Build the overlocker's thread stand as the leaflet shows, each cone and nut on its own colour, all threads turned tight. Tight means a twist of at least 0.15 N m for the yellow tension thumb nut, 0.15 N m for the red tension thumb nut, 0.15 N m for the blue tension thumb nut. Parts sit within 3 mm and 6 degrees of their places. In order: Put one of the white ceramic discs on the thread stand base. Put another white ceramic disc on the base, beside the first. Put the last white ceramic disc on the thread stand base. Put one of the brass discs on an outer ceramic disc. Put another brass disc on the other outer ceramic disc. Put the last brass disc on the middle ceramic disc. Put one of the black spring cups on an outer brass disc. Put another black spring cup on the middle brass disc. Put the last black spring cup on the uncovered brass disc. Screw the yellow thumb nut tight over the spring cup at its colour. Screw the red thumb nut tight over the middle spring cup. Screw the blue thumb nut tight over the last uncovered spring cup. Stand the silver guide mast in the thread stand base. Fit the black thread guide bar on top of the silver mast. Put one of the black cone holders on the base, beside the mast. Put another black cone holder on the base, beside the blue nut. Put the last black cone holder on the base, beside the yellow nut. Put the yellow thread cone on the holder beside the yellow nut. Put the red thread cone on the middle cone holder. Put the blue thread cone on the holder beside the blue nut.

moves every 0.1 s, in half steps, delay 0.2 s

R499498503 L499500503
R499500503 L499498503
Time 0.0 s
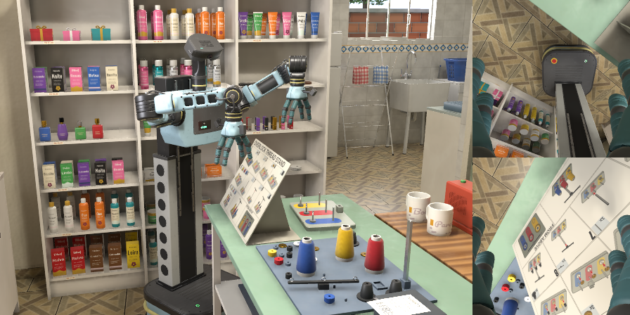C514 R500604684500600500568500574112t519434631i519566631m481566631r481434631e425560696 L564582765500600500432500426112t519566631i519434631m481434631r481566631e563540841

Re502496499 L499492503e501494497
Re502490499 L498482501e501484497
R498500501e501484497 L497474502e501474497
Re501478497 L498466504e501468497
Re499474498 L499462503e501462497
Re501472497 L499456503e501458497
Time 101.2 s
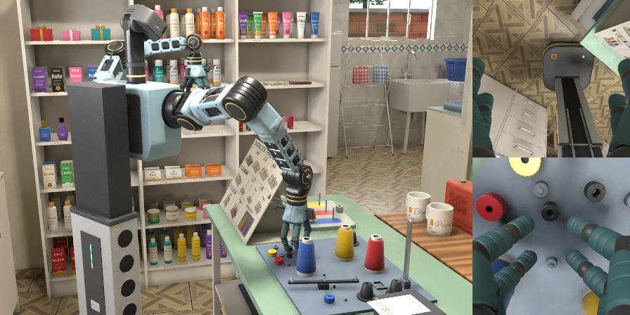C514 R546652606500600500552500585028t519478631i519522631m481522631r481478631e507538576 L461561769500600500577500436112t519566631i519434631m481434631r481566631e385518765

R495522499
R495528499
R497526499
R497520499
R497516499
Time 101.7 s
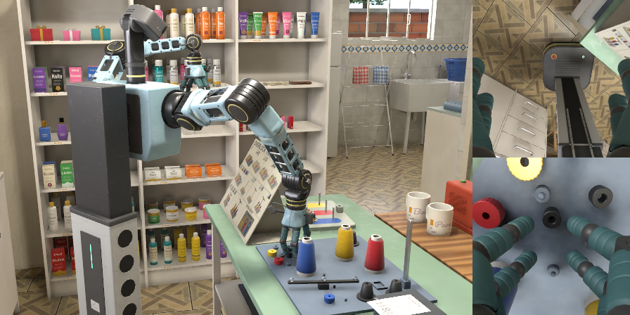C514 R546656606500600500552500585028t519478631i519522631m481522631r481478631e509540576 L461561769500600500577500436112t519566631i519434631m481434631r481566631e385518765

hold
hold
hold
Rt500506500i500495500m500495500r500505500
hold
Rt500506500i500495500m500495500r500505500
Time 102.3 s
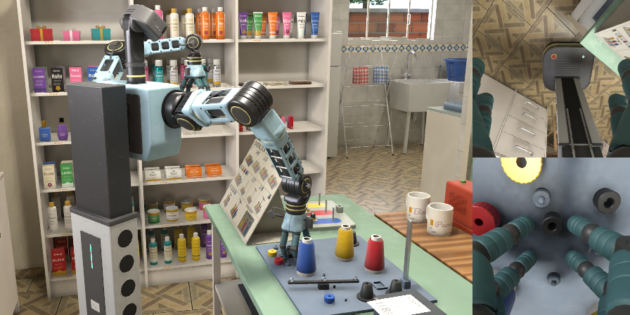C514 R546659606500600500552500585027t519478631i519522631m481522631r481478631e511541577 L460561769500600500577500436112t519566631i519434631m481434631r481566631e385518765

Rt500506500i500495500m500495500r500505500
Ri500495500m500495500r500505500
Rt500502499i500497499m500498499r500502499
Rt500505497i500492496m500494497r500506497
R498500501t500506496i500489495m500492496r500508496
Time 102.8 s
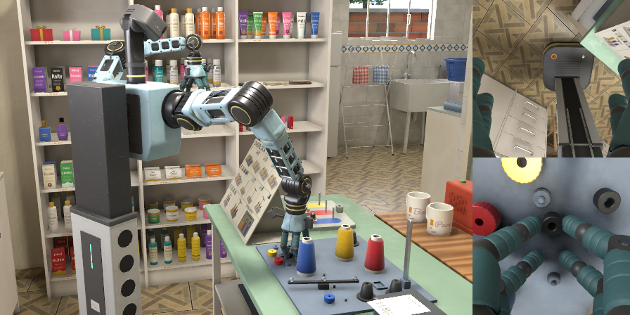C514 R546659606500600500552500585015t519485632i519516632m481514631r481485631e511541577 L460561769500600500577500436112t519566631i519434631m481434631r481566631e385518765

Rt500506497
Rt500507498
Rm500498500r500502500
R497498499
hold
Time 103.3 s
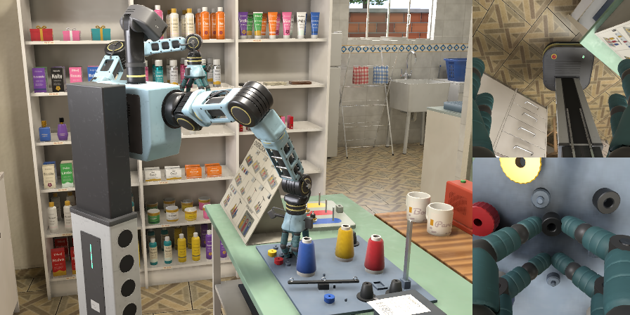C514 R546659606500600500552500585013t519486631i519515631m481507628r481493628e511542577 L461561769500600500577500436112t519566631i519434631m481434631r481566631e385518765

hold
R498484501
R503470505
R519454521
R536446542500498500500
R558450564
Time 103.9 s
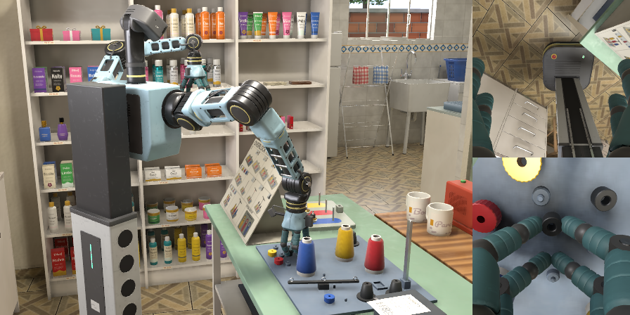C514 R546656606500600500552500585013t519486631i519515631m481507628r481493628e510540577 L461561769500600500577500436112t519566631i519434631m481434631r481566631e385518765

R573462578500496500500
R582474589500496500500
R582482594500496500500
R578484598499496498500
R570484601501494497500
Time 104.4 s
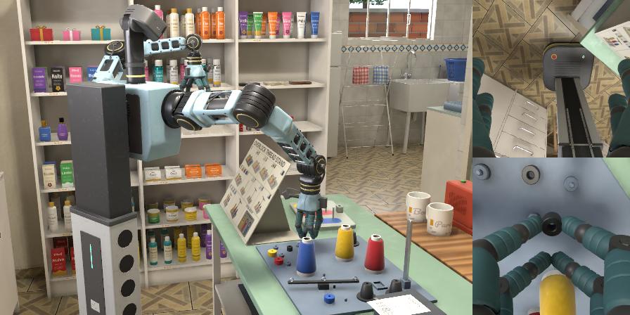C514 R560647620499600500550500586013t519486631i519515631m481507628r481493628e515545580 L461561769500600500577500436112t519566631i519434631m481434631r481566631e385518765

R559484609501494497500
R545484615501494497500
R528486620
R514486624501496497500
R499486626501494497500e532536579
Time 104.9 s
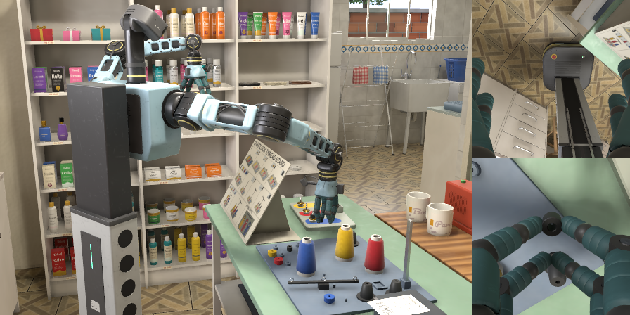C514 R576644644499600500547500588013t519486631i519515631m481507628r481493628e527558593 L461561769500600500577500436112t519566631i519434631m481434631r481566631e385518765

R487486625e529528582
R477486624499494498500
R472488623
R470494619501496497500
R470502612
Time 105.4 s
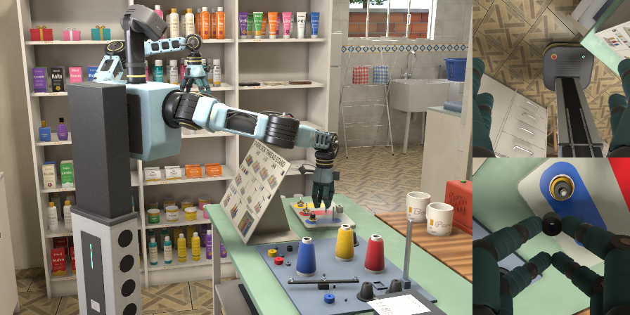C514 R576641672499600500543500590013t519486631i519515631m481507628r481493628e534566611 L461561769500600500577500436112t519566631i519434631m481434631r481566631e385518764

R476514583502498499500
R484522553
R492520523
hold
hold
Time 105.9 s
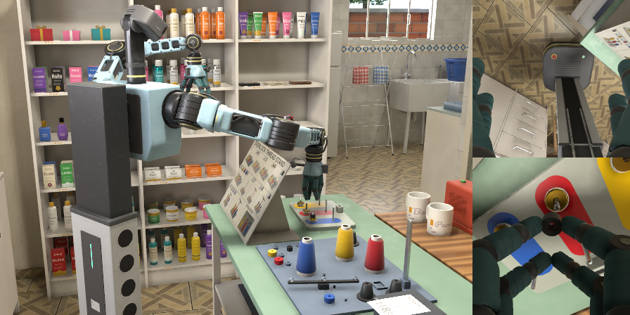C514 R571643695500600500542500591013t519486631i519515631m481507628r481493628e536571628 L460561770500600500577500436112t519566631i519434631m481434631r481566631e385518764

hold
hold
R497498499
R496500498
R495502499
R496506498
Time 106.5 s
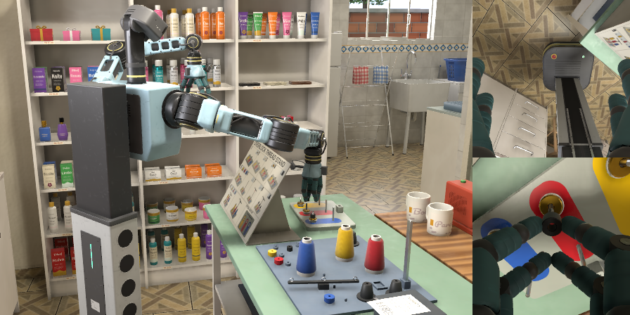C514 R571644696500600500541500591013t519486631i519515631m481507628r481493628e536572629 L460561769500600500577500436112t519566631i519434631m481434631r481566631e385518764

R497508499
R497510499
R497512499
R497512499
R497512499
